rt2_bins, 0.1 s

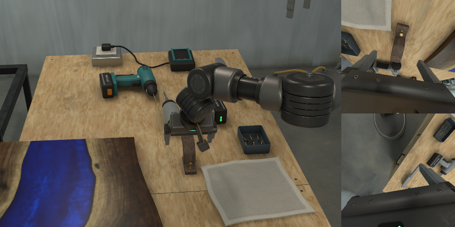R 384 47 341, 0 0 -100, 0 100 0, 110. L 415 585 95, 35 -36 -87, 71 71 0, 110. Camera -240 1454 851, 54 -65 -52, -77 -64 0

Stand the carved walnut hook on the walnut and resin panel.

0 128 128 128 128 128 128 0 128 127 126 128 128 128 93
